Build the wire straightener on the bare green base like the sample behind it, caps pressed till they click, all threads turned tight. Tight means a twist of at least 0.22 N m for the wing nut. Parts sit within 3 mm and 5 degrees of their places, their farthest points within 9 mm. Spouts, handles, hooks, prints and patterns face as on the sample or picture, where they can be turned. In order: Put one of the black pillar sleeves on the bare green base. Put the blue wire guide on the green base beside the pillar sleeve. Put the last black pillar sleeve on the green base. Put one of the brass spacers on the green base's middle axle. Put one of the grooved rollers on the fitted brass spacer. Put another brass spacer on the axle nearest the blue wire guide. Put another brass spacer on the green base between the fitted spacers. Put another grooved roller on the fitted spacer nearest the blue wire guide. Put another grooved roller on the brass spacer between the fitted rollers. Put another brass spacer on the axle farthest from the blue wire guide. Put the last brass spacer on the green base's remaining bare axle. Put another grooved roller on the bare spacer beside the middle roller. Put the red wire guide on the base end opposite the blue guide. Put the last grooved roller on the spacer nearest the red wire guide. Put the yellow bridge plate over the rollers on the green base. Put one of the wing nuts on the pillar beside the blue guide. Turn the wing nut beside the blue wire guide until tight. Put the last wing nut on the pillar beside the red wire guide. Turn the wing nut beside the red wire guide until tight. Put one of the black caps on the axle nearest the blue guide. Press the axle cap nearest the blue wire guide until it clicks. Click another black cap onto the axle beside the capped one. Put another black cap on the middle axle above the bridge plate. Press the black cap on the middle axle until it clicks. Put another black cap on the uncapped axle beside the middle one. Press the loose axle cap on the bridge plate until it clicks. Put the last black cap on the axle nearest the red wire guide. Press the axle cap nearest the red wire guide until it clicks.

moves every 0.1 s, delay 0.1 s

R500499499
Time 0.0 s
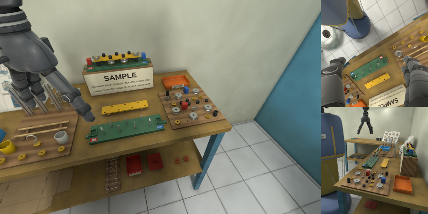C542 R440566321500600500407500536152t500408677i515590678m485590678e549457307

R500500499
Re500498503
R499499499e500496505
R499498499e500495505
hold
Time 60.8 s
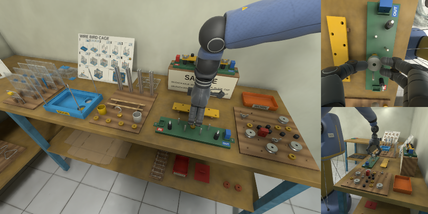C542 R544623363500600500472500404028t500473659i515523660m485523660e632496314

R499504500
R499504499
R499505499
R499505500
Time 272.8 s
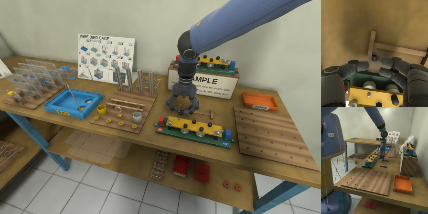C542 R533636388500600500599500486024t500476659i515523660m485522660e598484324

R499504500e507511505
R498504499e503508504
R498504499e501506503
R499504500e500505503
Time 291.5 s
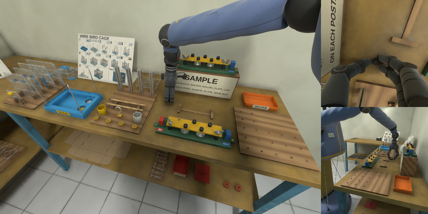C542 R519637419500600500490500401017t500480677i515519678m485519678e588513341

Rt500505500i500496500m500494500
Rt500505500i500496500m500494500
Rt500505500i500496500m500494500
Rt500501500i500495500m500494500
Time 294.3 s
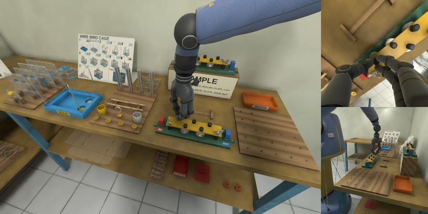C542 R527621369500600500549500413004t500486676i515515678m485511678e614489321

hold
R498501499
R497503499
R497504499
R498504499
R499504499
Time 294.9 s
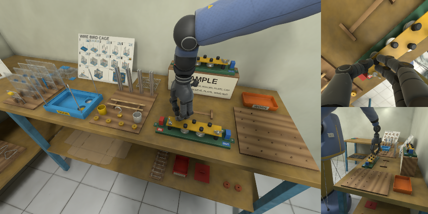C542 R526623369500600500549500413004t500486676i515515678m485511678e614491322

R499504499
R499504500
R499504500
hold
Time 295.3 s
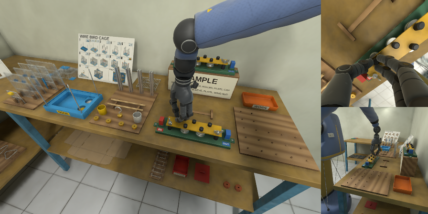C542 R526625369500600500549500413004t500486676i515515678m485511678e614492323

R499499499
hold
hold
hold
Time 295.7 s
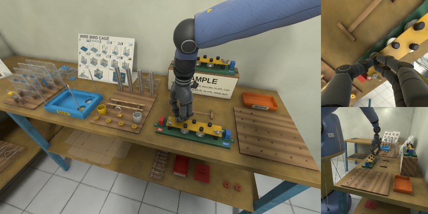C542 R527624369500600500549500413004t500486676i515515678m485510678e614492323

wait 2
Rt500505498i500496499m500498499
R499498499t500502500i500499500m500499500
Rt500499500i500501500m500501500
R499497499t500498500i500502500m500502500
R499491499t500497500i500503500m500503500
R499485498t500496500i500504500m500504500
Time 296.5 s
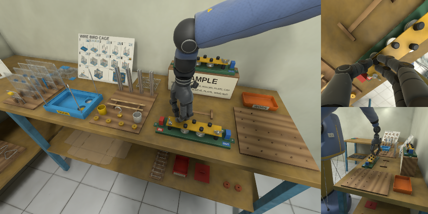C542 R527623369500600500549500413009t500483677i515517678m485512678e614491322

R503487493m500504500
R507493487i500501500m500505500
R508500487i500499500
R506505490i500499500
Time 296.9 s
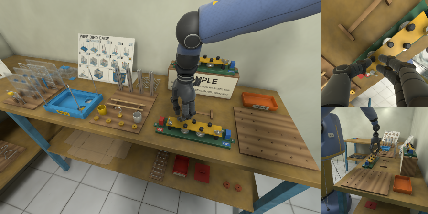C542 R529620365500600501549500413015t500480677i515519678m485517678e618489319

R502507494
R500507498
R499510498
R500511498
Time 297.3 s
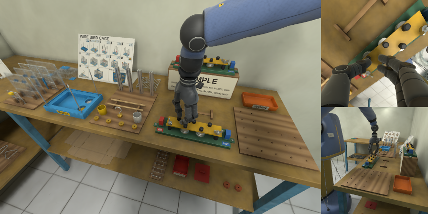C542 R530621364500600502549502413015t500481676i515518678m485518678e619490319

R500511498t500499501
hold
R500510497
Rt500498502
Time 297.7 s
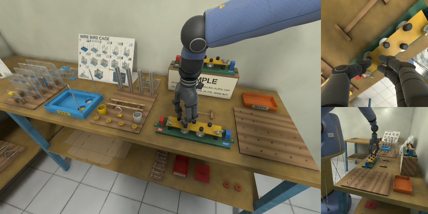C542 R530621365499600502549503413015t500481675i515518678m485518678e620490319

R500509497t500493502i500505500m500505500
R500503497t500482502i500514500m500514500
R500495498t500470501i500521500m500521500
R499483499t500463500i500522500m500522500e495489495
R499471499t500480499e496482490
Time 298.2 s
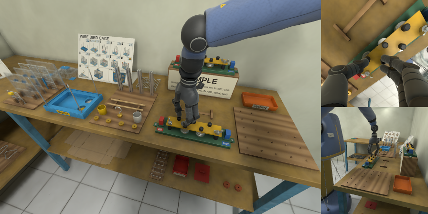C542 R530620364500600501549501413052t500460677i515534678m485534678e619488317

R504457497t500497500i500508500m500508500e503475481
R513449495t500506500e511473473
R529452492e523476466
R543462489e533483462
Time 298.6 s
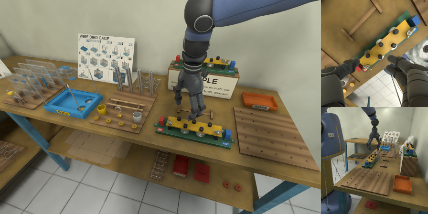C542 R535602362500600501549501413072t500451676i515545678m485545678e625477306

R554476487t500502500e540491460
R559486485
R560492484
R560493484e540503460
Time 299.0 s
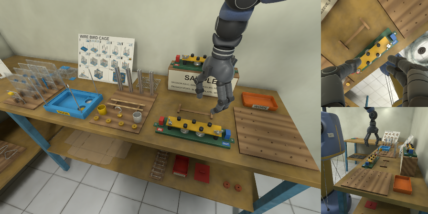C542 R558593357499600501549501413070t500453676i515545678m485545678e643475288

R560494483e537503458
R560493483e535505458
R558493485e532507460
R553494486e528508463
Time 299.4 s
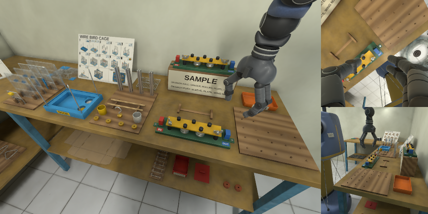C542 R584591350499600500549501413070t500453676i515545678m485545678e658477269

R542495489e520507471
R528496492
R514498496
hold
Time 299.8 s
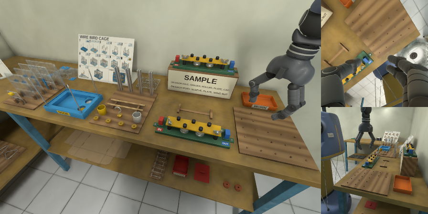C542 R601589346499600500549501413070t500453676i515545678m485545678e664479260

hold
hold
hold
R499498499
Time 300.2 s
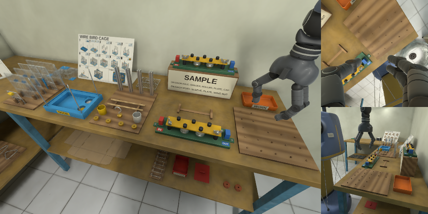C542 R601589345500600500549500413070t500453676i515545678m485545678e664479260

hold
hold
hold
hold
hold
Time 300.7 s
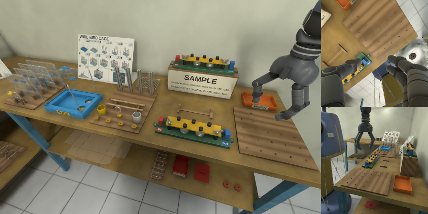C542 R601589345500600500549500413070t500453676i515545678m485545678e664479260

hold
hold
hold
hold
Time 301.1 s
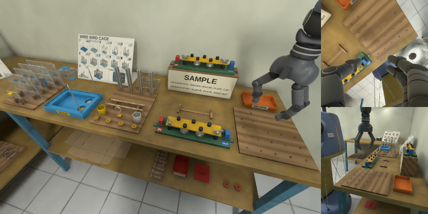C542 R601589345500600500549500413070t500453676i515545678m485545678e664479260

done
